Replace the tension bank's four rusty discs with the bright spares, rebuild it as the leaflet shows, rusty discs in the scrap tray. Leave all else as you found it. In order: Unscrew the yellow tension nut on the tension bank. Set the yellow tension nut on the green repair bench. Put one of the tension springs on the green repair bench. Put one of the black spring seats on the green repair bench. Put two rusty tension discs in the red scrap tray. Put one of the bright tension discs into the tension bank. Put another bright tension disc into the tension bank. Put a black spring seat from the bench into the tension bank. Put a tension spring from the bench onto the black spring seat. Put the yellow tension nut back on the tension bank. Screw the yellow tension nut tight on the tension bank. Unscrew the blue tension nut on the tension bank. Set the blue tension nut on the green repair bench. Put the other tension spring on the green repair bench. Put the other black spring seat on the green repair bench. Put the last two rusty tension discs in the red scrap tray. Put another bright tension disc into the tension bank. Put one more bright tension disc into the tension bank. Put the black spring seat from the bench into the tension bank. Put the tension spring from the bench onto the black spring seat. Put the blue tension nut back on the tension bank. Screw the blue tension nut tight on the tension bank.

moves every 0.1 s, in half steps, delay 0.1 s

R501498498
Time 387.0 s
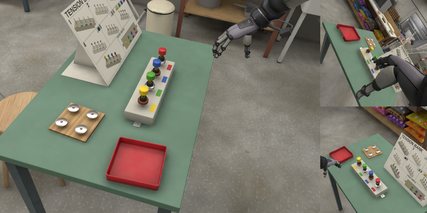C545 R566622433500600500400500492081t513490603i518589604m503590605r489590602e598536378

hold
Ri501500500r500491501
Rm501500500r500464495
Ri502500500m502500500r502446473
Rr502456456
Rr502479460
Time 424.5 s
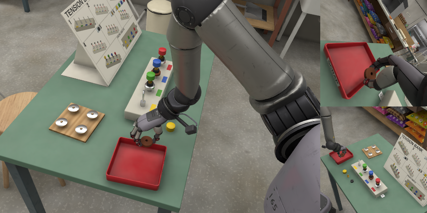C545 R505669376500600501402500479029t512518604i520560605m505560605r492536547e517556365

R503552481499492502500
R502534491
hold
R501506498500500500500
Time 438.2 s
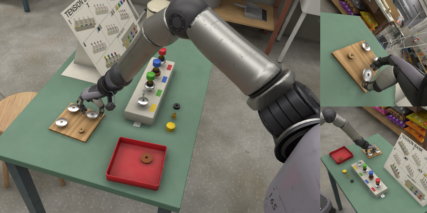C545 R460674412500600500403500526042t512512604i520566605m505567605r492534555e520570385

hold
hold
R501498498
Rt501504500i500496500m500496500
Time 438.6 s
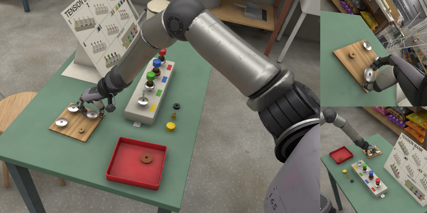C545 R460675412500600500403500526042t512512604i520566605m505567605r492534555e519571385

Rt501509500i500492500m500491500
Rt501506500i500498500m500498500
Rt500502500i500498500m500498500
Rt500501500i500498500m500498500
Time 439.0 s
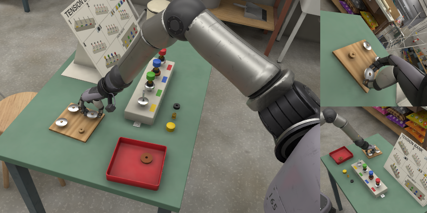C545 R460675412500600500403500526033t513517604i520562605m505562605r492534555e519571385

Rt500508498i499494499m500494498r500500499
Rt501515497i499492499m500492498r500500497
Rt501517496i499492498m500492497
R501494498t501517496i499491498m500491498
R501480498r500500498
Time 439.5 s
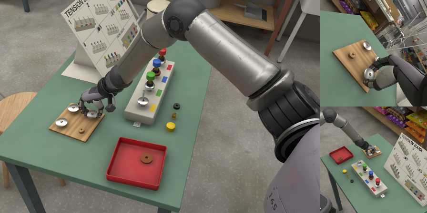C545 R460675412500600500403500526029t513519604i520559605m505560605r492534553e519571385

R506462500r500500498
R524442502r500500498
R549430508
R575426514r500500498e559424506
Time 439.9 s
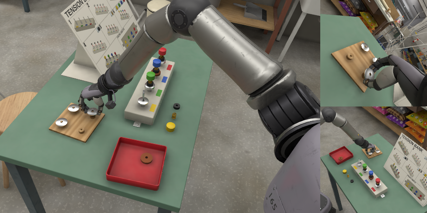C545 R461669413500600500403500526028t513518604i520559605m505560605r492534550e524564387

R599428520e567422505
R612432523
R621436525r500501498
R624438525e564432484
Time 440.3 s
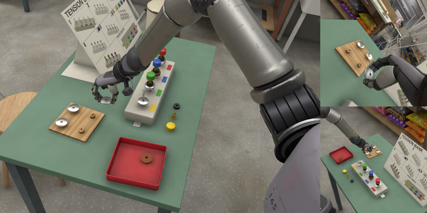C545 R476658416500600500403500526028t513518604i520559605m505560605r492534549e535552387

R622442524e535440459
R611452522e505456446
R595466519r499501499e495472456
R566490512e493492481
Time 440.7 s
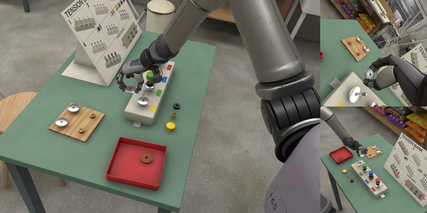C545 R494650420500600500403500526028t513518604i520559605m505560605r492535547e539544381

R540510508
R519516503
R507512501
hold
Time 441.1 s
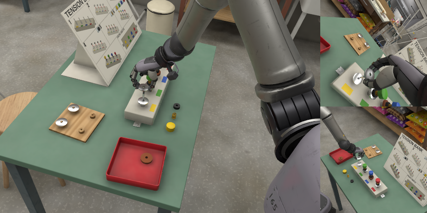C545 R501651422500600500403500526028t513518604i520559605m505560605r491536546e538545381

hold
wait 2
R500500497
R500504497
R500510497
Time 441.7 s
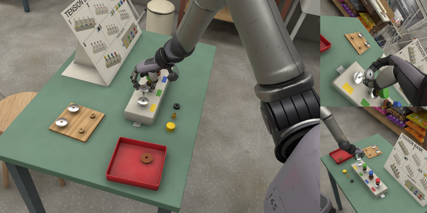C545 R501651422500600500403500526028t513518604i520559605m505560605r491536546e538545381

R500514497
R501516498
R501522498
R501528498
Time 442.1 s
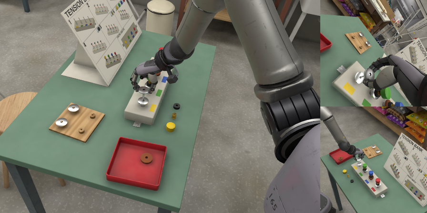C545 R501654422500600500403500526028t513518604i520559605m505560605r491536546e537547383

R500536497
R500542497
R500542497
R501536498
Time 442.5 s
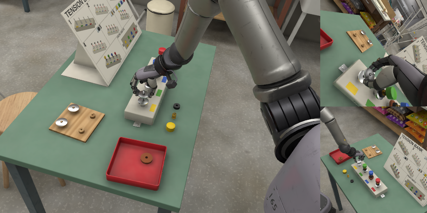C545 R501659422500600500403500526028t513518604i520559605m505560605r491536546e535551386

R501524498
hold
hold
hold
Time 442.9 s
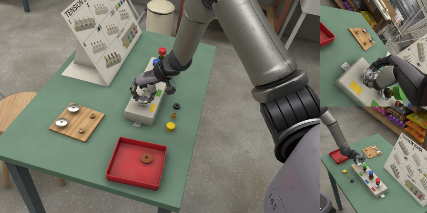C545 R501663422500600500403500526028t513518604i520559605m505560605r491536546e534553387

hold
Rt500509498i500496499m500496498
Rt500499500i500499500m500499500
Rt500498500i500502500m500501500
Rt500498500i500503500m500503500
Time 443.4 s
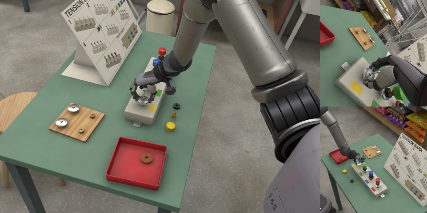C545 R501663422500600500403500526031t513516604i520560605m505560606r491536546e534553387

Rt500497500i500504500m500504500
Rt500495500i500505500m500506500r500499502
Rt500497500r501498505
Rt500498500i500503500r501498506
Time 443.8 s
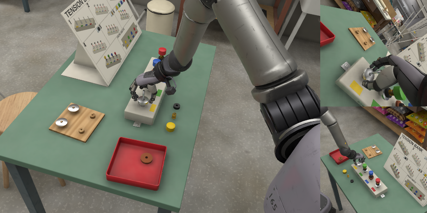C545 R501663422500600500403500526041t513512604i520565605m505566606r491535548e534553387

Rr501499505
Rr500500504
R500486497r500500503
R500466497
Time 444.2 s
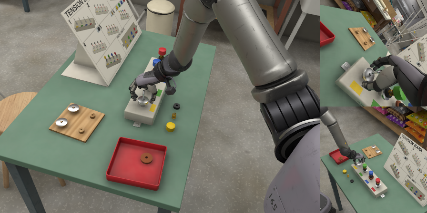C545 R501663422500600500403500526042t513512604i520566605m505567606r492534554e534553387

R504438498
R510410501
R524404505e519444448
R545420512e512458455
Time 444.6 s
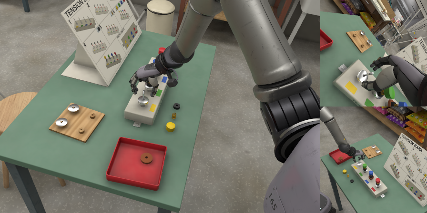C545 R502652422500600500403500526042t513512604i520566605m505567606r492534555e537545381

R562462520
R577512524e500514518
R586554526e491542547
R590582528e492560567
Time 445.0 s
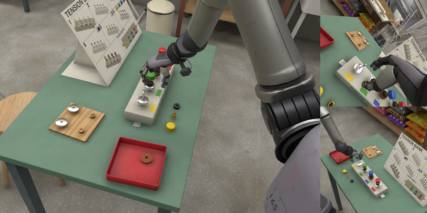C545 R512650426500600500403500526042t513512604i520566605m505567606r492534555e538545381

R588594526
R587598528
R577590524
R565574519
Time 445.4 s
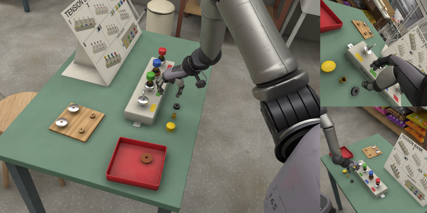C545 R526665430500600500403500526042t513512604i520566605m505567606r492534555e539556394

R545550512
R526528504
hold
hold
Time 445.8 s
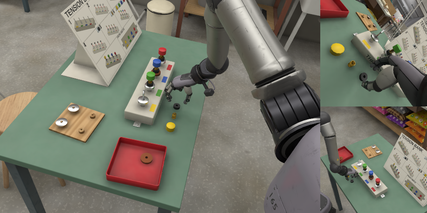C545 R531672432500600500403500526042t513512604i520566605m505567606r492534555e541562399

hold
hold
R500512500t500502500i500499500m500499500
R499526502t500506500i500497500m500497499
R499536502t500503500m500496500
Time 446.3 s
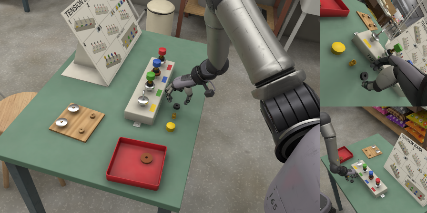C545 R531673432500600500403500526040t513514604i520566605m505566605r492534555e541563400

R499536502t500504500m500497500
R500526500t501510498i499495499m500495499r500500498
Rt500503500i500498500m500499500r500500501
R501506498t500508499i500495500m500496499r500500499
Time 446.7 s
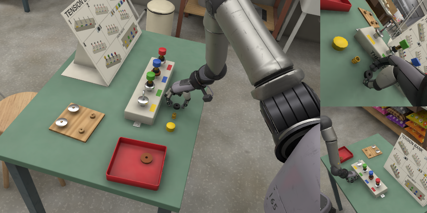C545 R531678432500600500403500526027t513521604i520561605m505561605r492534554e542567402

Rt499495501i500501501m500501501r500500501
Ri500501500
hold
Ri500502500m500501500
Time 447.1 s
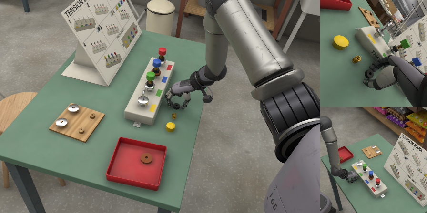C545 R531678432500600500403500526032t512517604i520562605m505562605r492534555e542567403

hold
hold
R498500499
hold
hold
Rt501499500
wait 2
Rt500509500i500492500m500492500
Rt500503500i500499500m500499500
Rt500508499i500496499m500496499r500500499
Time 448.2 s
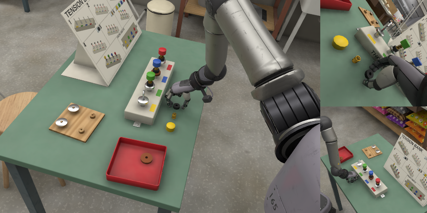C545 R531678432500600500403500526025t513520605i520558606m505558605r492534555e542567403

Rt501513497i499494499m500494498r500500497
R497488497t501514497i499493499
R497466497
R481436491i500494499m500495499r500500498
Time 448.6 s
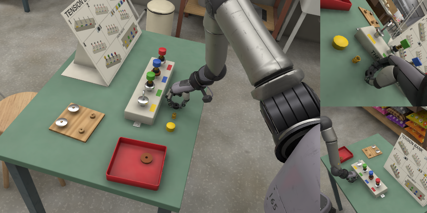C545 R531677432500600500403500526017t513526604i519556605m505556605r492534552e541566402

R456410483t500505499i500496499m500496499r500500498e480430443
R430394474r500500498
R411388468r500500498
R401388465t500508498i499496499m500496499r500500498
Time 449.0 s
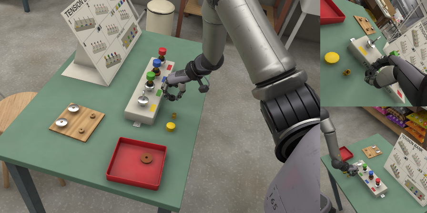C545 R522663429500600500403500526017t513525604i520555605m505555605r492534550e538554391

R395392462
R399408460
R408436466r500501499
R429472473
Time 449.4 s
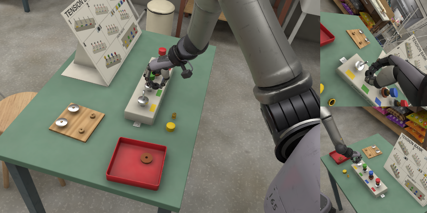C545 R507648424500600500403500526017t512525604i520555605m506555605r492534549e534545377

R453508484
R477524490
R491522495t501508498r500501499
R497512497
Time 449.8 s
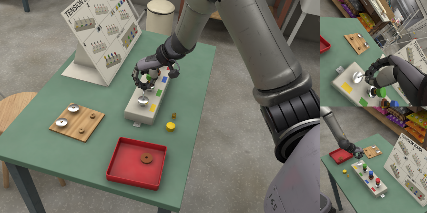C545 R501650422500600500403500526017t513525604i520555605m506555605r492535548e532546376

hold
hold
hold
R503500497
R503502497
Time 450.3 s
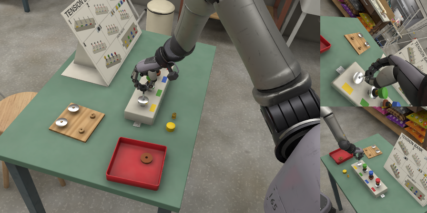C545 R501650422500600500403500526017t513525604i520555605m506555605r492536547e532546376

R503506497
R503512497
R501520498e500512518
R501528498
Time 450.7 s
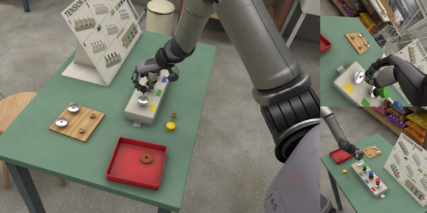C545 R501652422500600500403500526017t513525604i520555605m506555605r492536547e531547377

R501536498
R501542498
R501540498
R500536497
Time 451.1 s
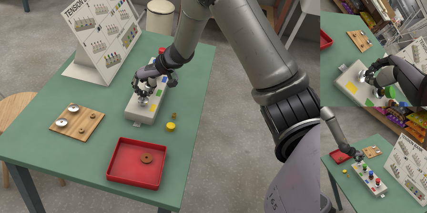C545 R501658422500600500403500526017t513525604i520555605m506555605r492536547e530551381

hold
R501512498
hold
hold
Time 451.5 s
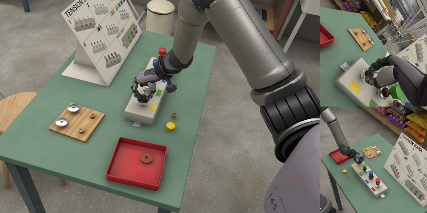C545 R501661422500600500403500526017t513525604i520555605m506555605r492536547e529553382

hold
Rt501506499i500497500
Rt500502500i500499500m500499500
Rt500499500i500501500m500501500
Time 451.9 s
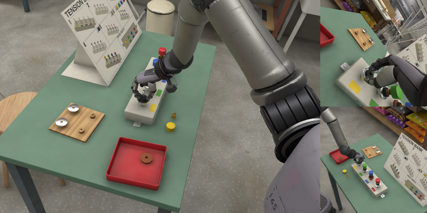C545 R501661422500600500403500526018t513525604i520555605m506555605r492536547e529553383

Rt500498500i500502500m500502500
Rt500497500i500504500m500504500
Rt500496500i500505500m500505500
Rt500494500r500499504
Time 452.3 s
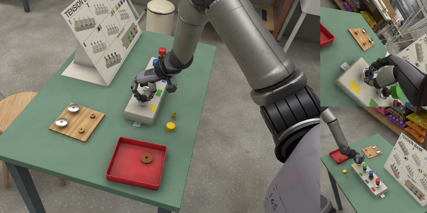C545 R501661422500600500403500526025t513522604i520559605m506559605r492536547e529553383

Rm500503500r500498505
Ri500501500r500498506
Ri500501500r500499505
R500496497
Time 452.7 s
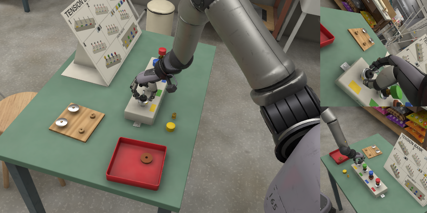C545 R501661422500600500403500526032t512517604i520561605m506562605r492533553e529553383

R500480497
R500458497
R505430497
R517414496
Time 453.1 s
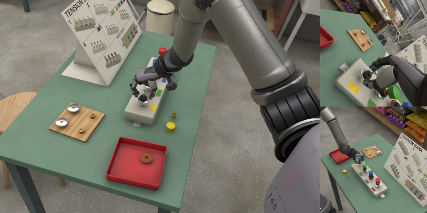C545 R501657422500600500403500526032t512517604i520562605m506562605r492534555e531550380

R536426495
R556452493
R573490492
R579522491
